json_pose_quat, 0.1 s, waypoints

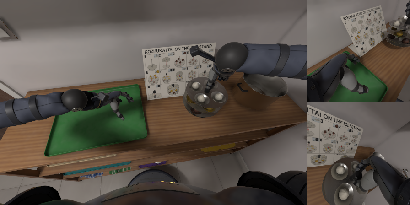R 484 -273 250, 0 0 -100, 80 -60 0, 25, tips 14 26 124, 24 64 125, 7 67 126, -10 43 56, -22 42 51. L 438 104 152, -17 -45 -88, -95 30 3, 85, tips 15 3 124, 24 -96 125, 6 -97 125, -10 -40 66, -22 -39 60. Base. Head -3 55. Camera 124 -5 640, 57 -3 -82, -6 -100 0
{"right": {"position": [0.484, -0.273, 0.250], "rotation": [0.000, 0.895, 0.446, 0.002], "gripper": 0.025, "thumb": [0.014, 0.026, 0.124], "index": [0.024, 0.064, 0.125], "middle": [0.007, 0.067, 0.126], "ring": [-0.010, 0.043, 0.056], "little": [-0.022, 0.042, 0.051]}, "left": {"position": [0.438, 0.104, 0.152], "rotation": [0.208, 0.576, -0.778, 0.138], "gripper": 0.085, "thumb": [0.015, 0.003, 0.124], "index": [0.024, -0.096, 0.125], "middle": [0.006, -0.097, 0.125], "ring": [-0.010, -0.040, 0.066], "little": [-0.022, -0.039, 0.060]}, "base": [0.000, 0.000, 0.000], "head": [-0.060, 0.960]}

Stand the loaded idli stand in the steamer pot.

{"right": {"position": [0.489, -0.297, 0.265], "rotation": [0.000, 0.900, 0.435, 0.003], "gripper": 0.009, "thumb": [0.020, 0.068, 0.105], "index": [0.021, 0.046, 0.117], "middle": [0.005, 0.043, 0.113], "ring": [-0.010, 0.043, 0.055]}, "left": {"position": [0.436, 0.105, 0.152], "rotation": [0.211, 0.572, -0.780, 0.142], "ring": [-0.010, -0.040, 0.067], "little": [-0.021, -0.039, 0.059]}, "base": [0.000, 0.000, 0.001], "head": [-0.070, 0.955]}
